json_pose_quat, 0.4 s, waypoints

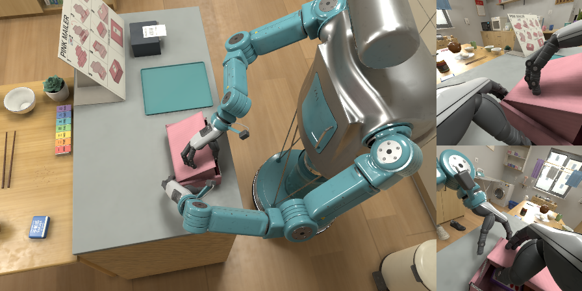R 517 74 933, 4 38 -92, 100 6 6, 48, tips 16 20 124, 21 76 125, 5 89 125. L 576 118 880, -36 -45 -82, -85 51 9, 90, tips 15 6 125, 21 -99 125, 4 -100 125. Base. Camera 581 501 1907, -11 -44 -89, -98 17 4
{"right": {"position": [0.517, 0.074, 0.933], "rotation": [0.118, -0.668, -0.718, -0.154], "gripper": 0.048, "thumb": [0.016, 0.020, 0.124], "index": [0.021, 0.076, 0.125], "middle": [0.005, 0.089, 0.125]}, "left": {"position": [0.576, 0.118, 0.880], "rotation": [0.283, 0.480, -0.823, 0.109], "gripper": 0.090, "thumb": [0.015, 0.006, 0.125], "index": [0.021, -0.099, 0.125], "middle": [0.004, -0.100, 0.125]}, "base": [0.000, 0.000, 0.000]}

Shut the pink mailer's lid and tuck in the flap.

{"right": {"position": [0.516, 0.073, 0.926], "rotation": [0.127, -0.671, -0.717, -0.143], "gripper": 0.037, "thumb": [0.016, 0.018, 0.124], "index": [0.021, 0.077, 0.125], "middle": [0.004, 0.079, 0.125]}, "left": {"position": [0.577, 0.118, 0.879], "thumb": [0.015, 0.005, 0.124], "index": [0.021, -0.098, 0.125], "middle": [0.004, -0.100, 0.126]}}
